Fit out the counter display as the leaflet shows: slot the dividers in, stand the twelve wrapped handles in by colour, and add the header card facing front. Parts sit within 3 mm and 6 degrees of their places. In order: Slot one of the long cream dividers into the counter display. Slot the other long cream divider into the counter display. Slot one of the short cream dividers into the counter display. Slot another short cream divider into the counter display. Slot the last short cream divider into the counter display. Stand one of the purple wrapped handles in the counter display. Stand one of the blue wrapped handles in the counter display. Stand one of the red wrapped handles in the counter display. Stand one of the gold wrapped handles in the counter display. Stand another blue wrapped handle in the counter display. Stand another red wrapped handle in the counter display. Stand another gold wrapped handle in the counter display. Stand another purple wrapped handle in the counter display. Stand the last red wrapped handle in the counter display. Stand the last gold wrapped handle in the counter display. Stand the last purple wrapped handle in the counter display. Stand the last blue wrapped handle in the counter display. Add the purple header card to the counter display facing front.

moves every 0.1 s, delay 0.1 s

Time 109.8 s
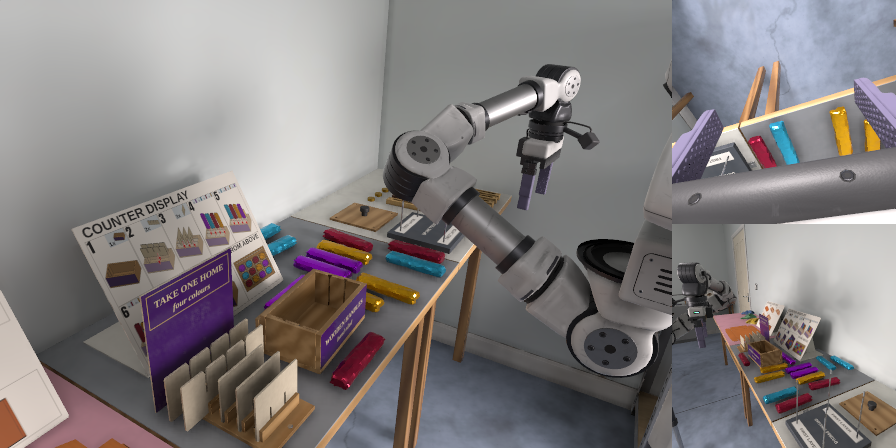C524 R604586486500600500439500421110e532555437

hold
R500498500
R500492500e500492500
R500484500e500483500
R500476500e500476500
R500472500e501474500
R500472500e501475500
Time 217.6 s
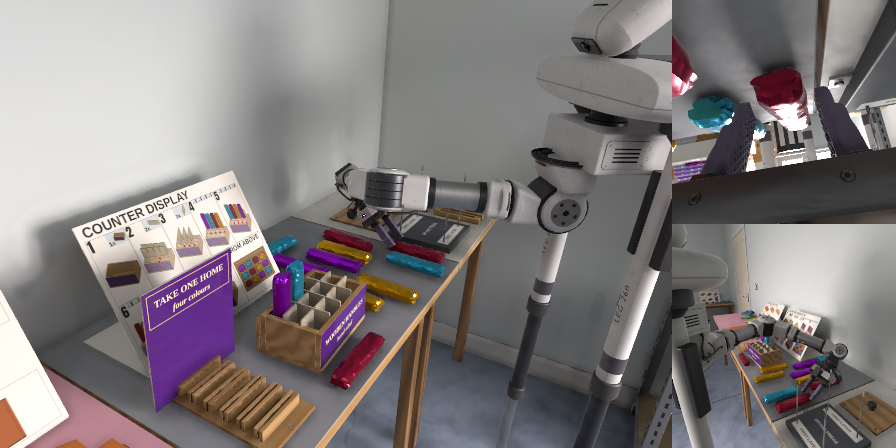C524 R548652566561571465550500587050e529589500

R500502500
hold
R500500500500500500496
R500500500
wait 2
R500500500500500500496
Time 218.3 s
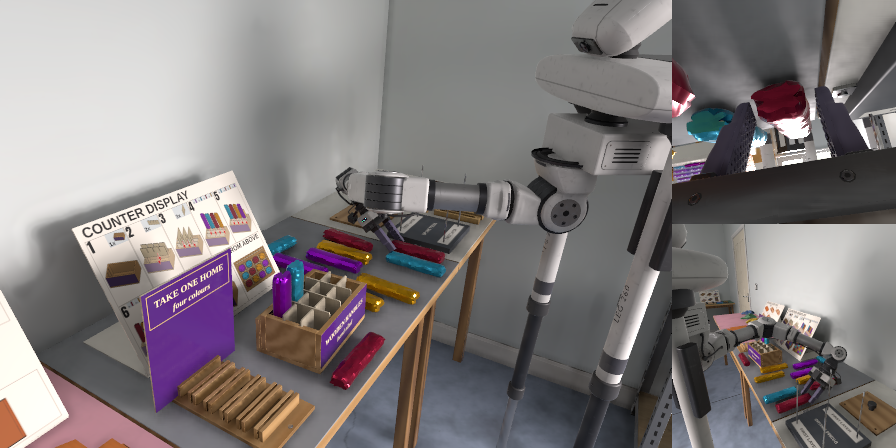C524 R549653566562571465550500587046e529589500

hold
R500500500500500500496
hold
R500500500500500500496
hold
R500500500500500500496
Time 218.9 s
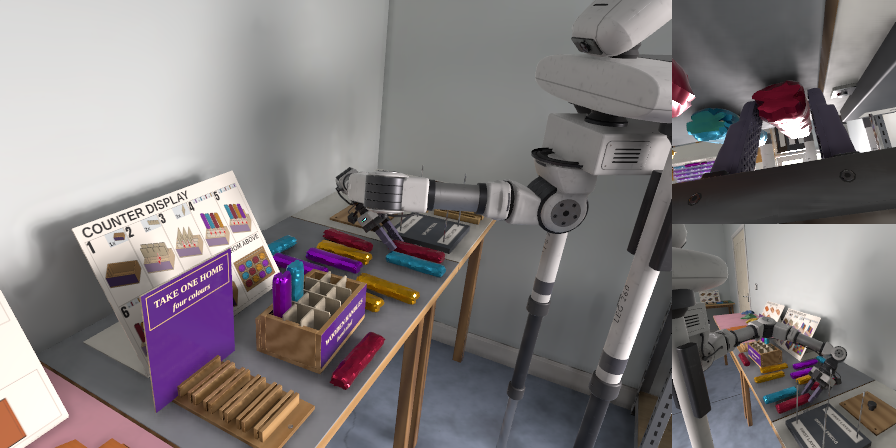C524 R549653566562571465550500587038e529589500

hold
hold
R500500500500500500506
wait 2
R499485498500500502500
R497469495501500504500
R493457489504500509500
R491456484506500512500
R488454479508500516500
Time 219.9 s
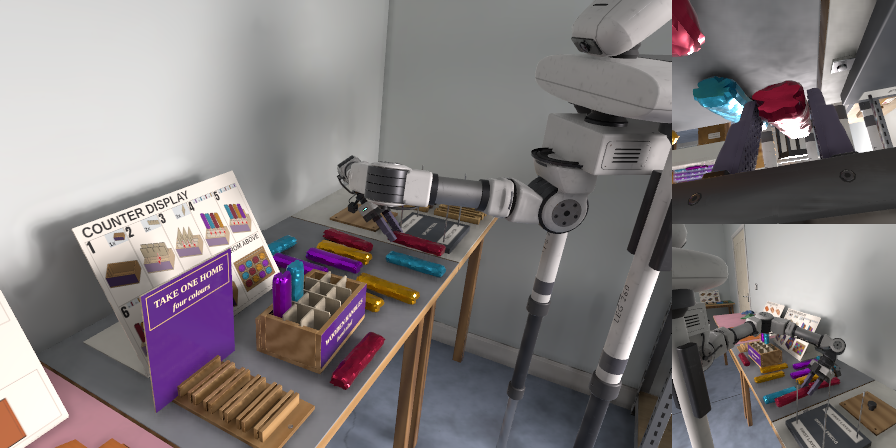C524 R547641563555577468550501587038e530577493

R487453477509500517500
R485452475509500519500
R485452475509500519500
R485452476509500519500e523472457
R485452476509500518500e521486457
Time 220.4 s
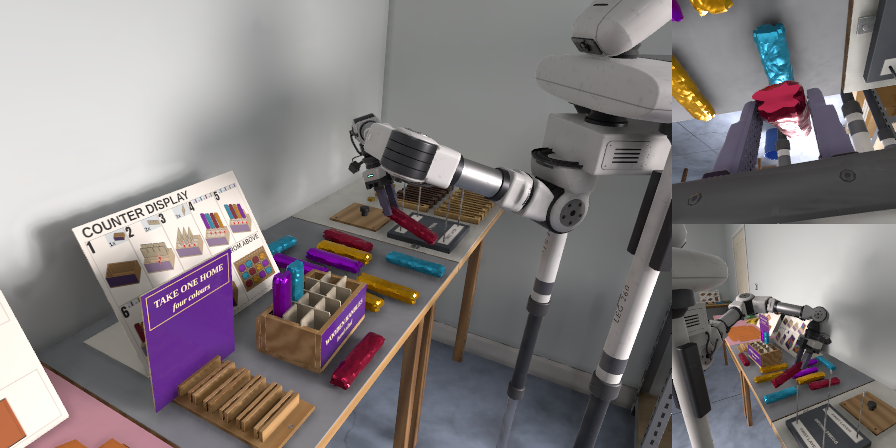C524 R540617551527594482549503587038e539557470

R484455473509500518500e523489458
R483458471509500519500
R483465467509500519500
R482471463509500519500
R481480458509499518500
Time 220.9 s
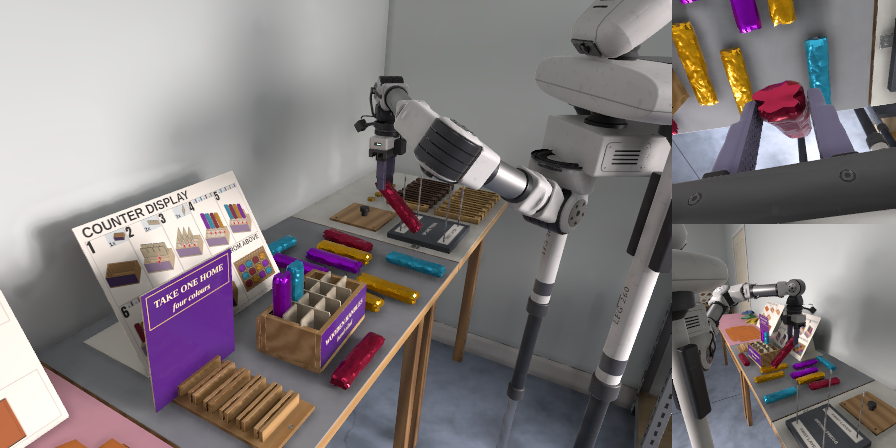C524 R532597537495600498548504587038e553552447

R480486454510500518500
R479491451510500518500
R479494449510500519500e543538448
R478495448510499519500e549538452
R477496448510500519500e552541458
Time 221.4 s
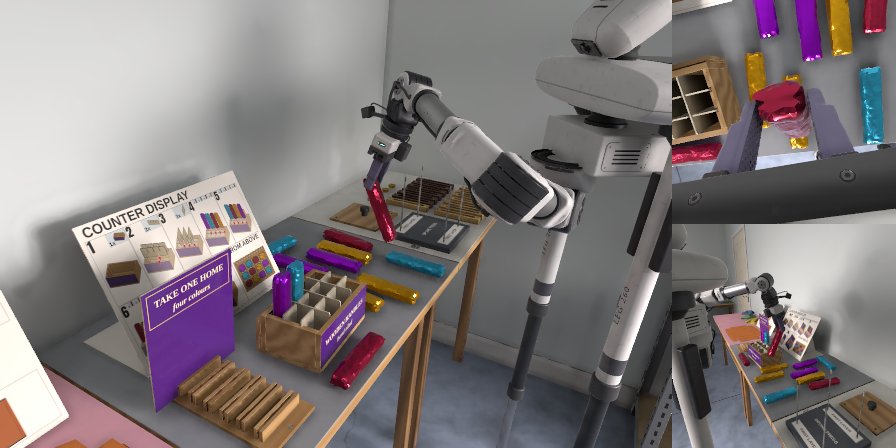C524 R521591513464592516547503588038e575566420

R476495449509500518500
R475496450510500518500
R473496450510500519500
R473497450510500519500
R474498452509500517500
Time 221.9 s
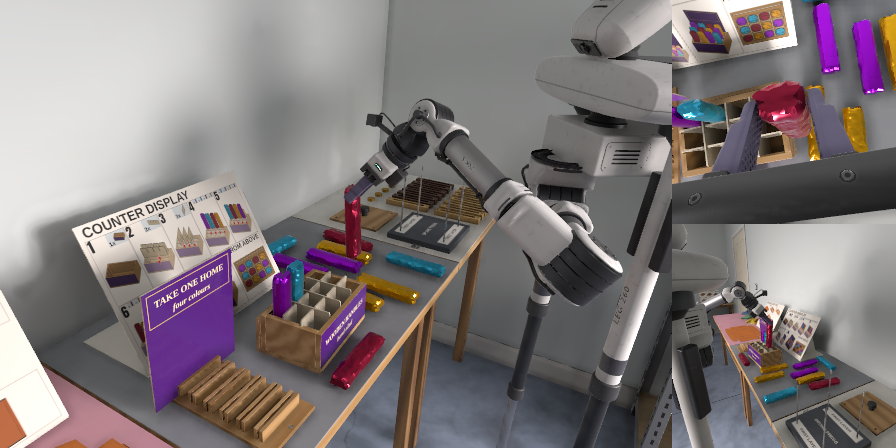C524 R508589488437571531546502589038e597593407

R475501457508499515500
R479506469505499510500
R484510482503500505500
R491508493
hold
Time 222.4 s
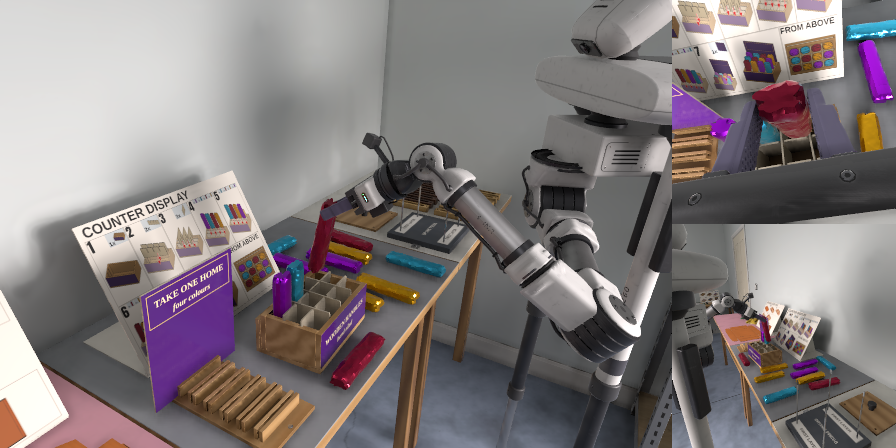C524 R497591472426555538546501589038e603609407

hold
hold
hold
R495507500501499502500
R491514500503499504500
R492519500503499504500
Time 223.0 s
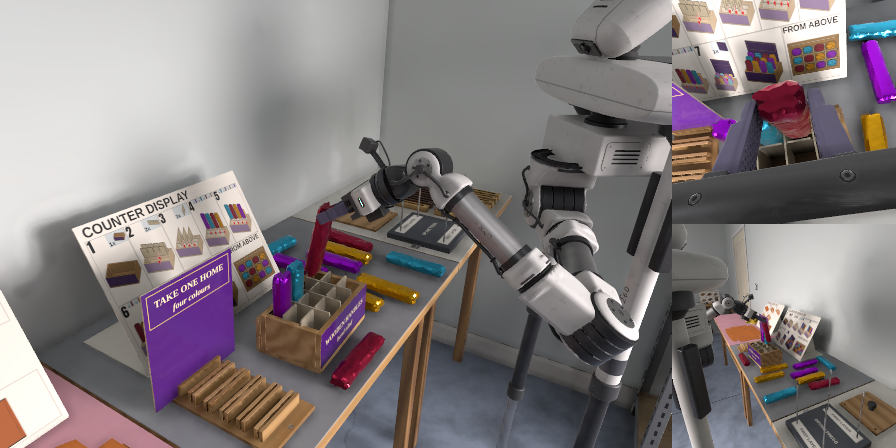C524 R496593472425554537545501589038e604612408

R497517499
R501512499
R502507499
R504504498
R505502498
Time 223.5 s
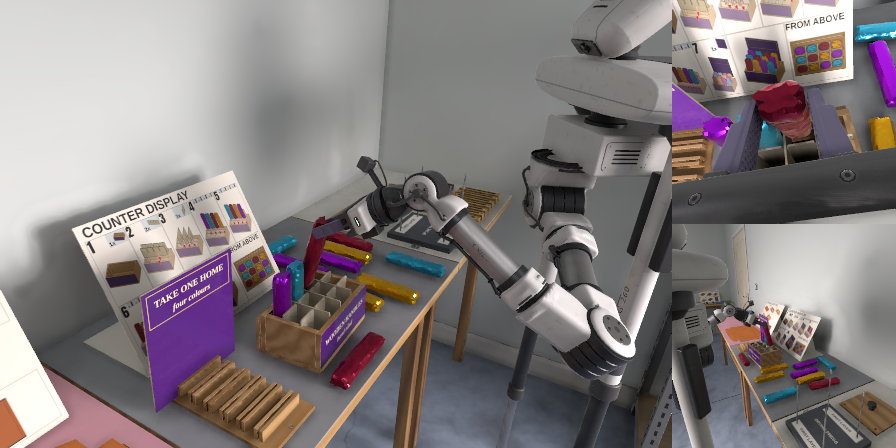C524 R494599471423551538544501590038e606618409

R504501498499500499500
R500502500498500497500
R492505503496500492500
R485509507495500488500
R482515511493500487500
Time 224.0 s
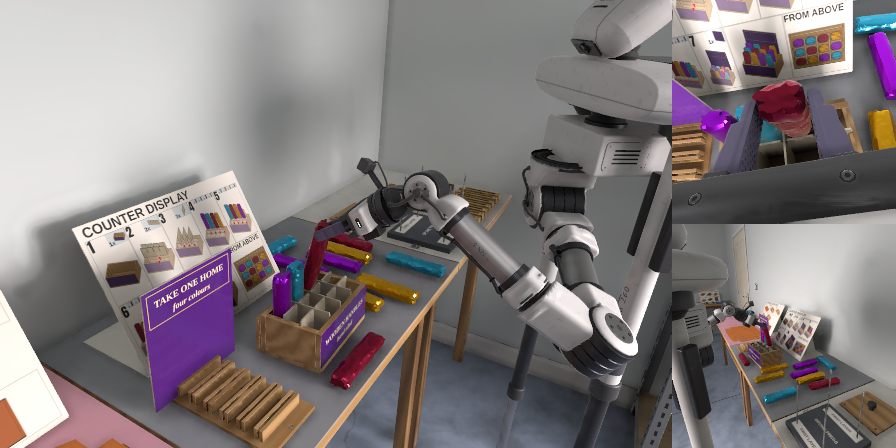C524 R494601471427558536545501589038e601612408

R483519512493499489500
R489514508495499494500
R496506503498500498500
R500500500
hold
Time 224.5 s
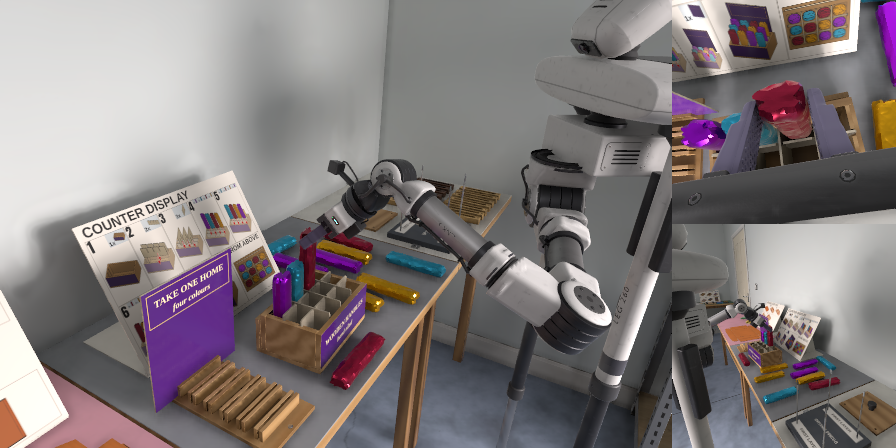C524 R488607475435569530544503590038e593606409

hold
R499514501499500499500
R498527502499500498500
R498531501
R500524499
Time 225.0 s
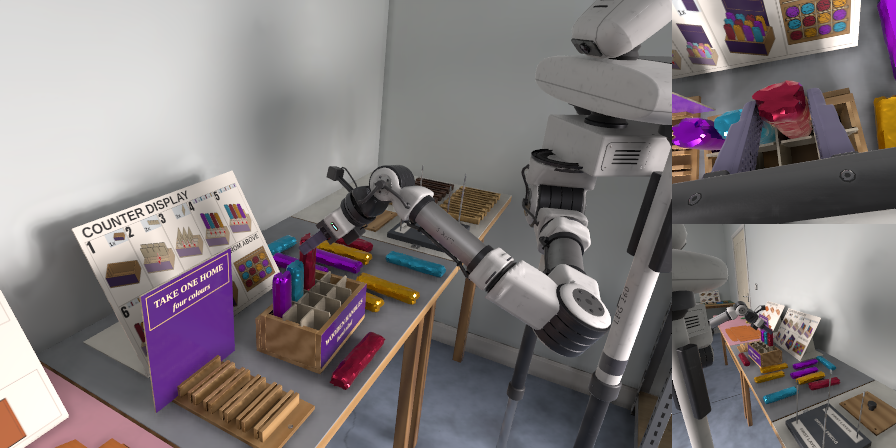C524 R488614476436570530545503590038e594609410

R501513498
hold
hold
hold
R500501500
R501503500
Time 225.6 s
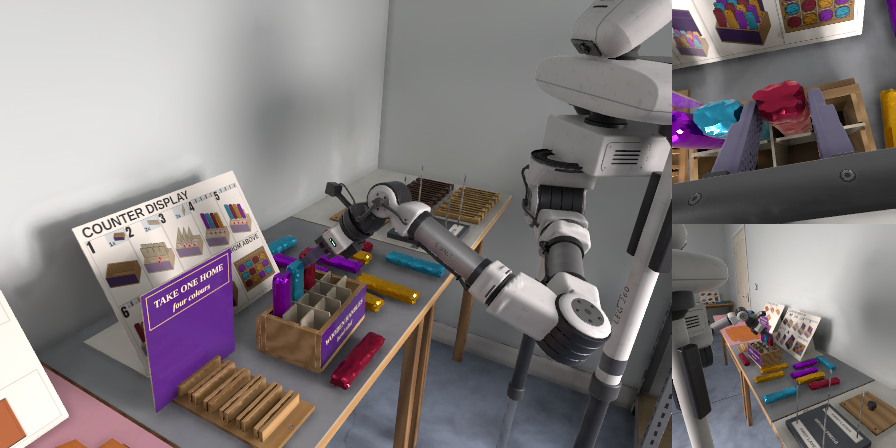C524 R488618475436571530544503590038e595611410

R501504500
R500503500500500500510
R500502500500500500505
hold
hold
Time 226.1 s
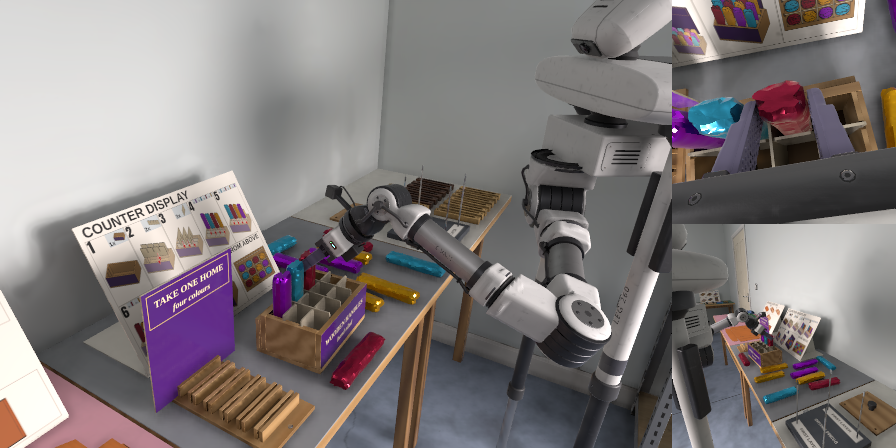C524 R488620475436570530544503590039e595612410

hold
hold
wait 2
R503486498
R507474497500500499507
R511471500498500497500
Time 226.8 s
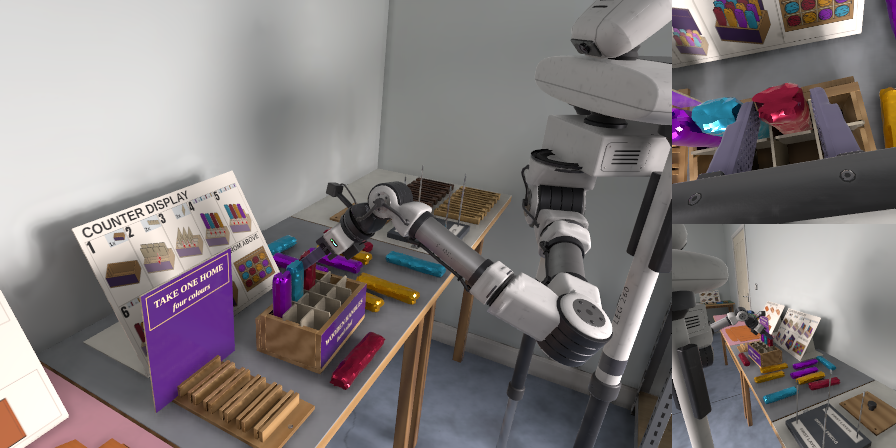C524 R489615474436571530544502590043e595609409

R513479506496501494500
R513490516494501489500
R514500522491501484500
R515505526490501482500
R516507526489501482500
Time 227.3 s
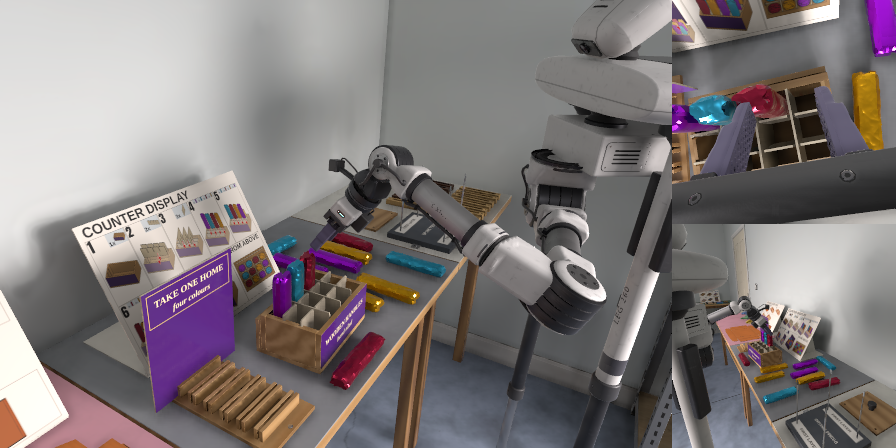C524 R496610482452585521546504588050e586593411

R516507526490501482500
R516507526490501482500
R515508525490501482500
R514511525489501482500
R514514525490502482500
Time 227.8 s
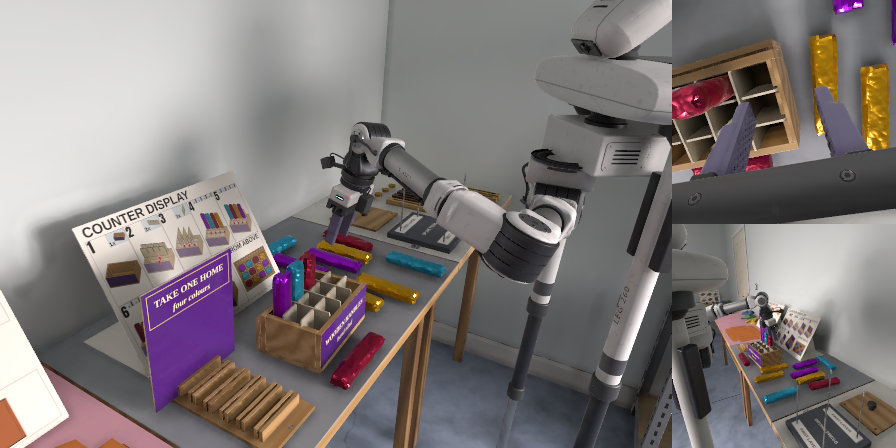C524 R504614495481598504549506587050e568578421

R514517524490502481500e467483529
R512520523491501481500e469480532
R511521523491501481500e469484534
R511522524491501482500e471484536
R512523524491502482500e471490538
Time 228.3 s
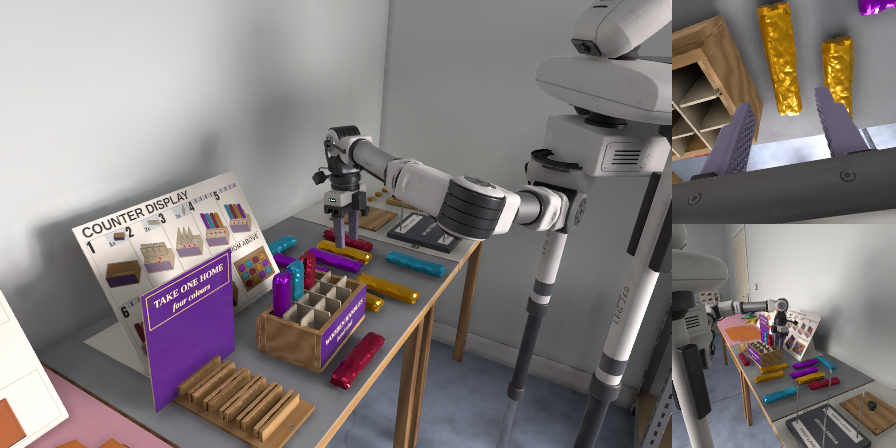C524 R511624507513598488553504585050e552570438

R512522523491502482500e472495539
R511522523491501481500e472497543
R510522523491501481500e474498545
R510520522491501483500e477500545
R507513514494501489500e487499529
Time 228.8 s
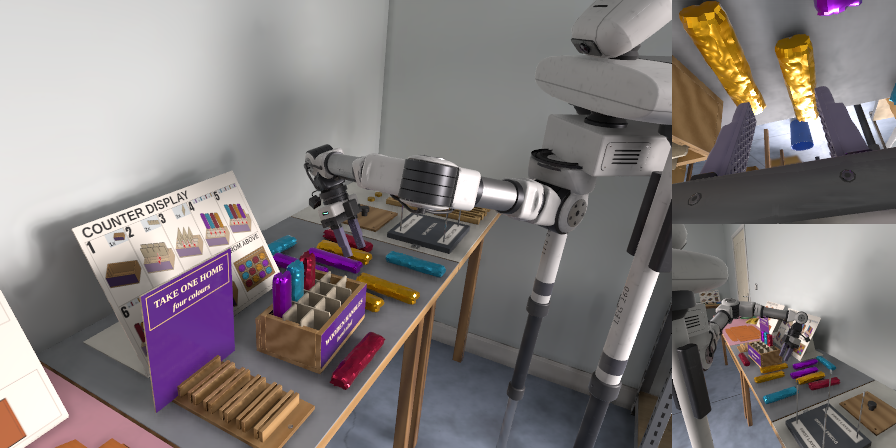C524 R516635518542586472556500583050e539568460

Re495499512
hold
R500499500
hold
hold
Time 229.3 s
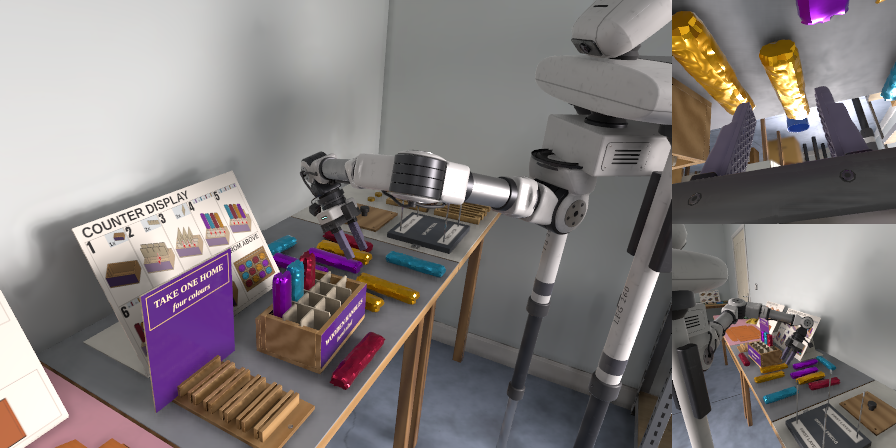C524 R517636520545584470556500583050e538568463

R502505499499500498500
R504511498498500496500
R507517497496499494500e495505509
R508519496495499493500e495501513
R507517496495499493500e495503512
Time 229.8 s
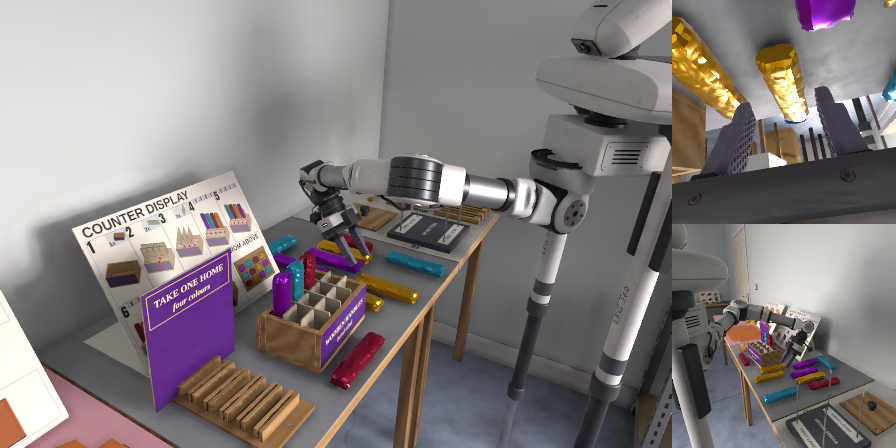C524 R519642519552579466555500583050e536570466

R505514496496499494500e495509508
R503509498e497506504
hold
R501500500
hold
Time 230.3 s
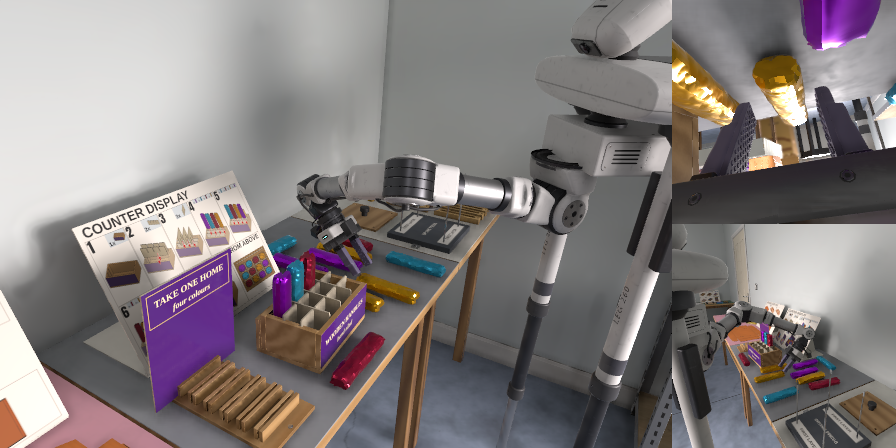C524 R521646518556575464554500584050e535572468

hold
R501507499
R503514498
R504519498
R503517498
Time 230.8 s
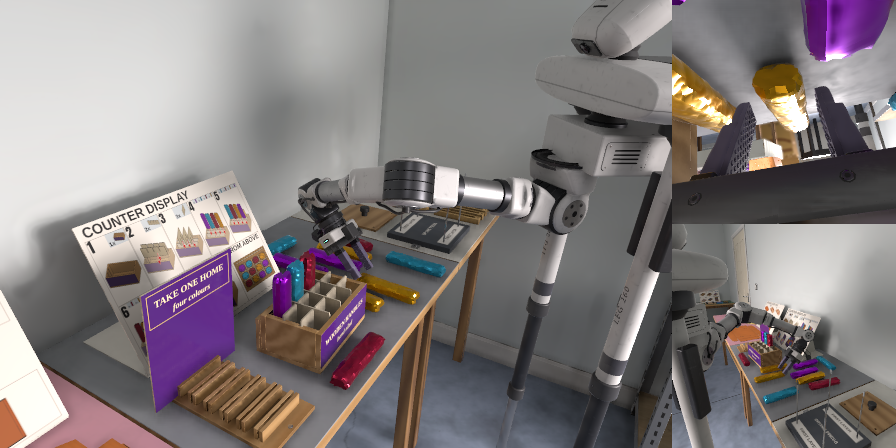C524 R522650517556575464554500584050e535574467

R502511498
hold
hold
R500500500500500499496
hold
hold
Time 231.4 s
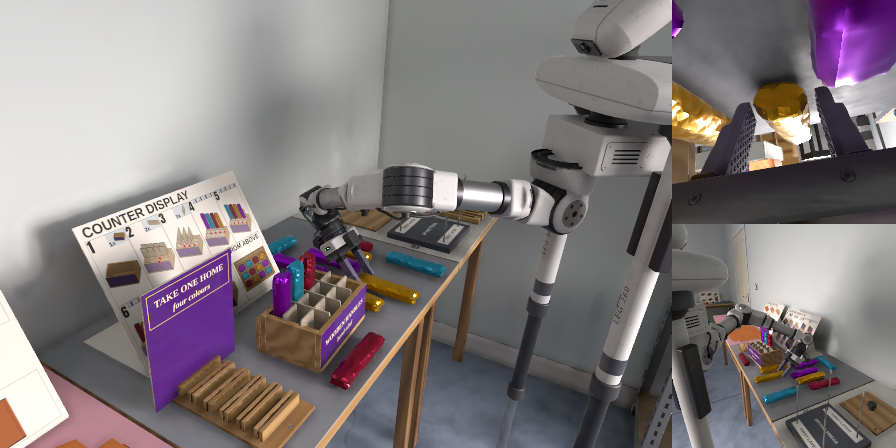C524 R522653516556574464554500584050e535576467

hold
R500500501500500501496
R500500500500500501496
R500500500500500500496
R500500500500500500496
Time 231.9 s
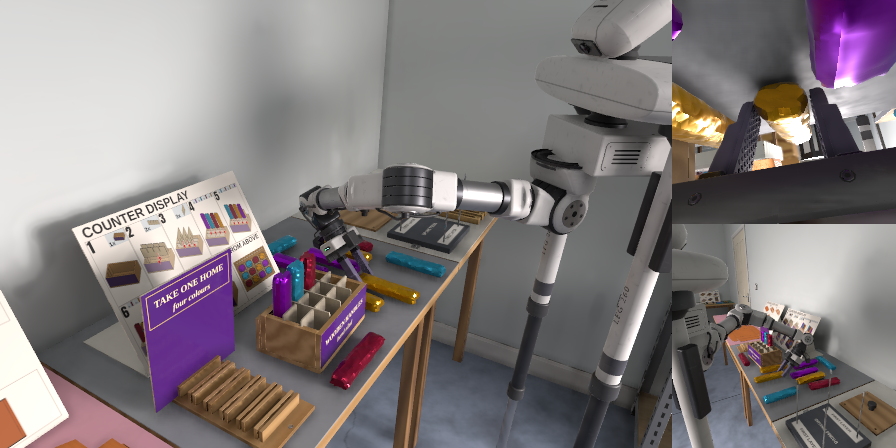C524 R522653517556575464554500584041e535575467

R500500500500500500496
hold
R500500500500500500496
hold
R500500500500500500506
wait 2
R500487500500500501500
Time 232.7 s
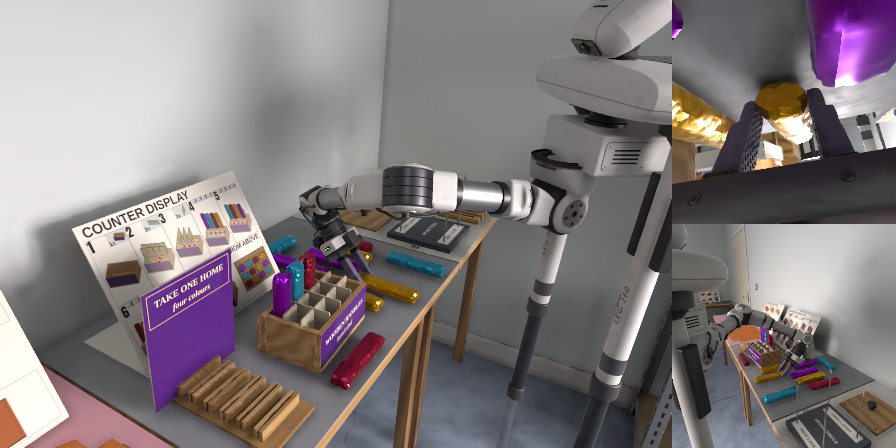C524 R522653517556574464554500584038e535575467

R499473499502500503500
R498466496504500508500
R498468494506500512500
R497470493508499515500
R497470492509499517500
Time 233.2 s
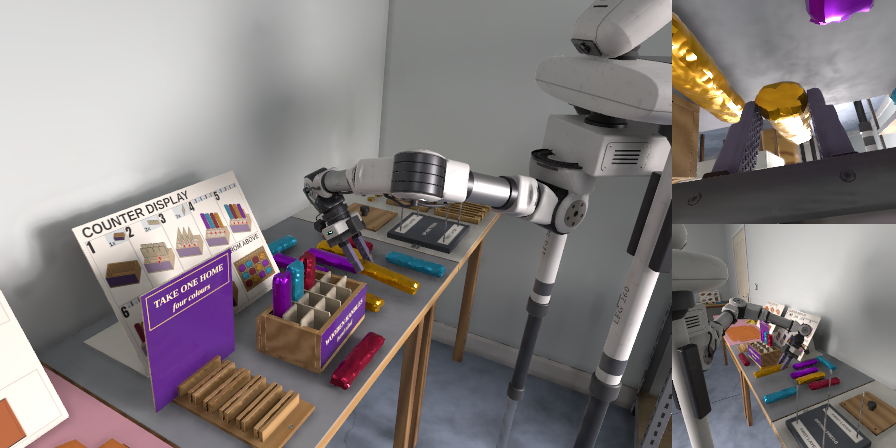C524 R522640515546583469554501584038e542563458

R496470492509499518500e528482464
R496470492509499518500e526498461
R496471492510499518500e526506460
R496470492509499518500e528500465
R496469492509500518500e527505467
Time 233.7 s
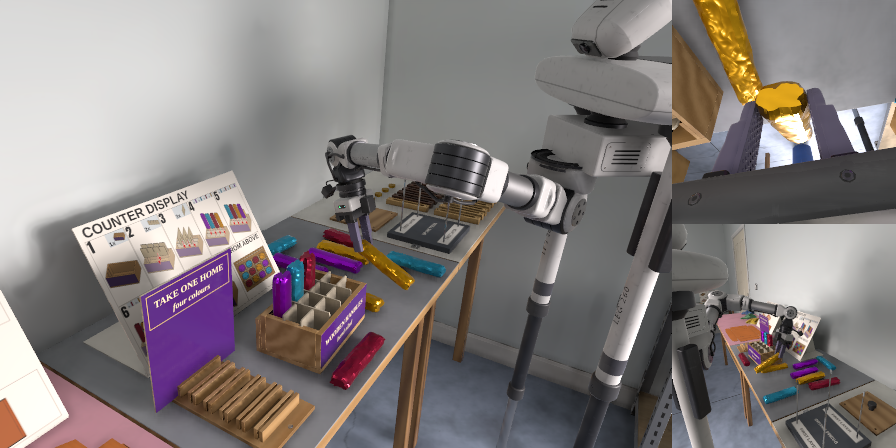C524 R520626511518597485552504585038e555559440

R496468492509500518500e527507469
R495469491510499518500
R495469492509499518500
R496469492509499518500
R496469491509499518500
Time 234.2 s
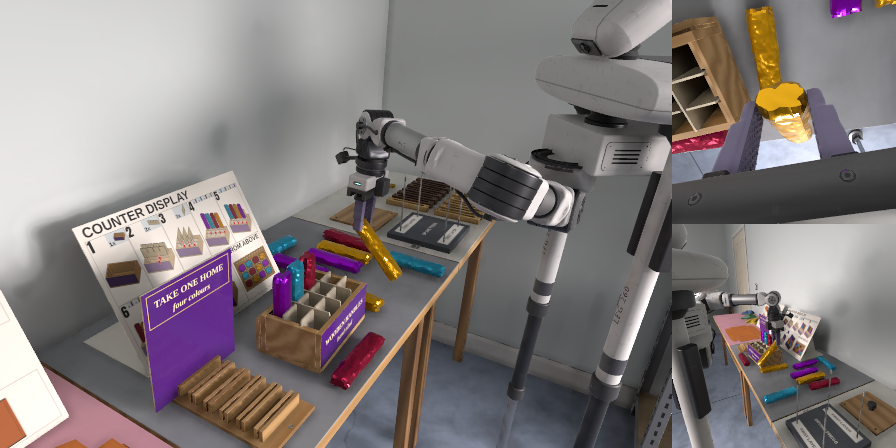C524 R518610507486599501550506586038e570560426

R494472489510500518500
R493476487510500518500
R492480484510500518500
R491483482510499518500e537522478
R490486480510499518500e538526479
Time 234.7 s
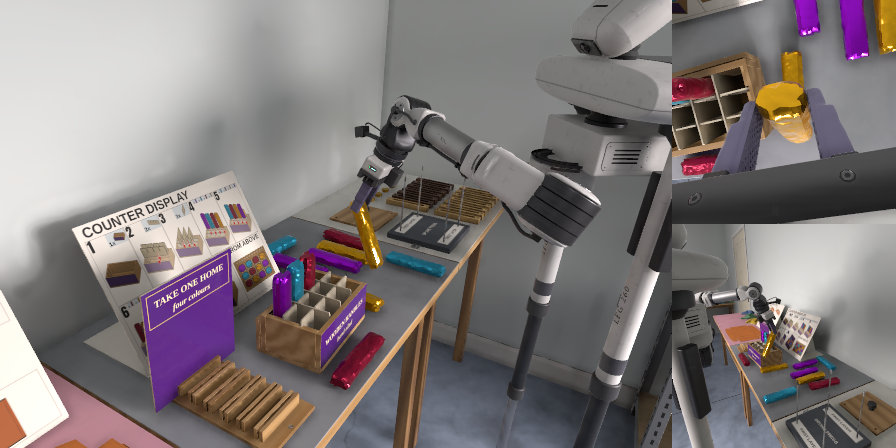C524 R514597500456588518547506588038e588567413

R490488479511500517500e537533481
R490489478511500517500
R489490478511500518500
R488489478510500518500
R488490478510500516500
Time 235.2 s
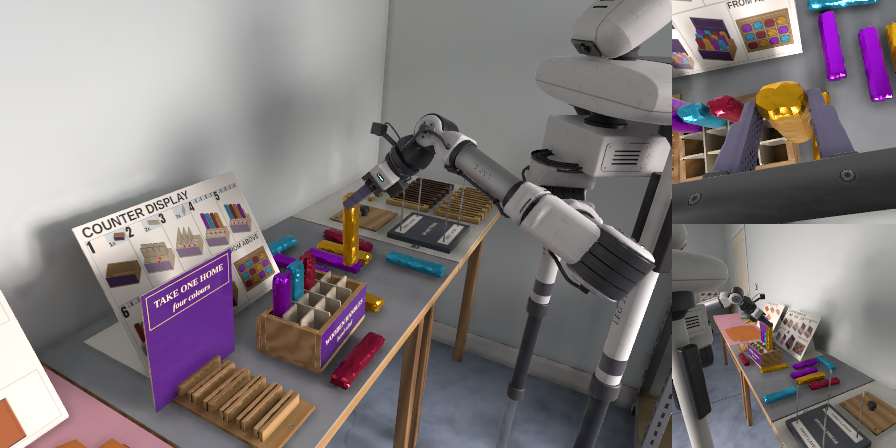C524 R509591490432566532545503589038e605587406

R485498480508500512500
R484507483505500508500
R488508490502500504500
hold
hold
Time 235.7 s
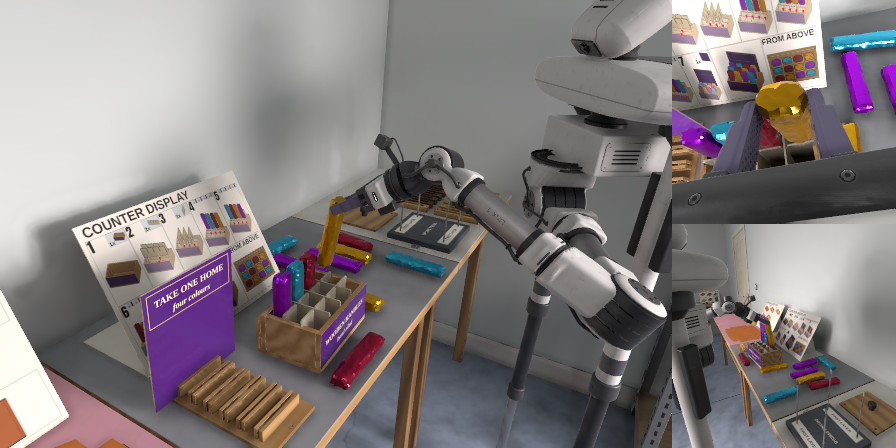C524 R502591482423551539545501589038e609600405

hold
hold
R496506500502500502500
R492512500503500504500
R493517499503500504500
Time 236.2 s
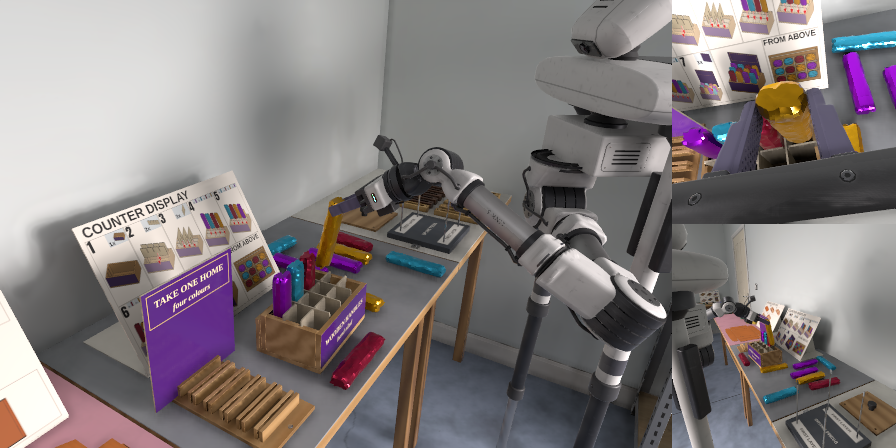C524 R501593482422549539545501589038e610604406

R497516500
R501512500
R502508499
R503505498
R504502497
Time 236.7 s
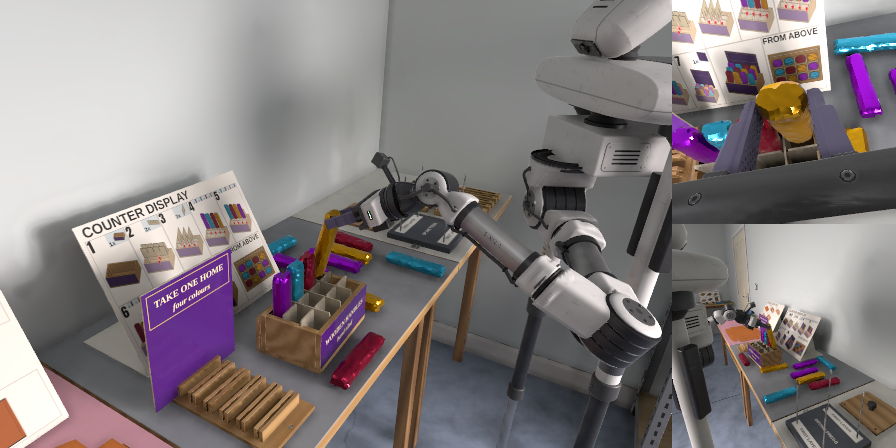C524 R500599482421546540545500589038e612609406

R503500498499500499500
R500501500498500496500
R493505504496500492500
R486509507494500488500
R482515511493500487500
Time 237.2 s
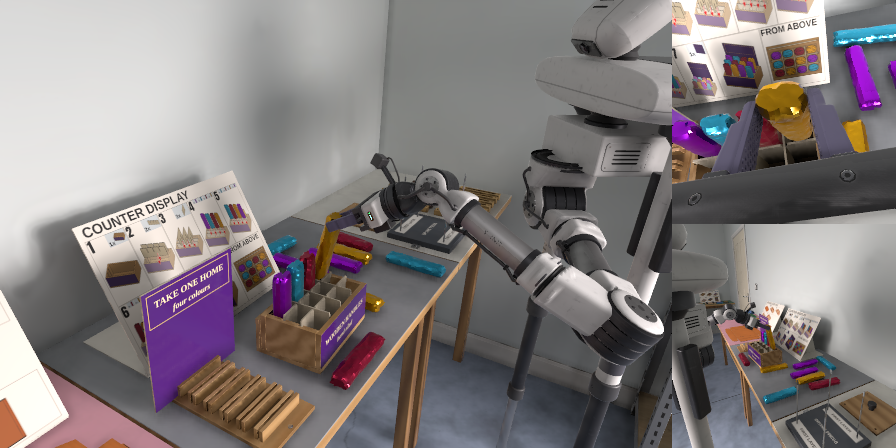C524 R500601482425553538545500589038e606603406

R482519512493499489500
R489514508495499494500
R496506503
hold
hold
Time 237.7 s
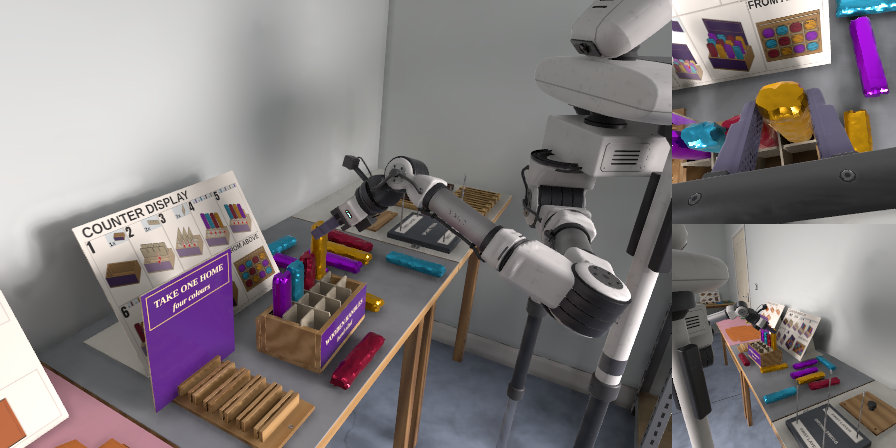C524 R494606486432565533545502589038e597596407

hold
R499513502499501500500
R498526503498501499500
R498531501
R500524499501500499500
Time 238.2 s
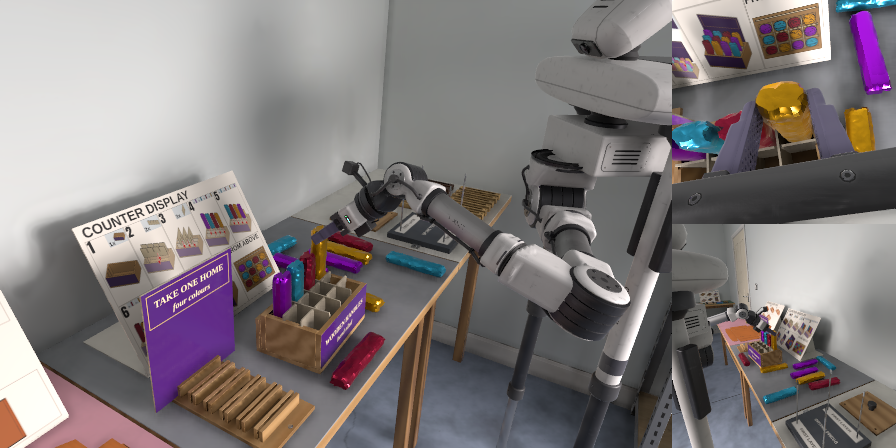C524 R493613486432566532545504589038e597599408

R501513498
R501505499
hold
hold
hold
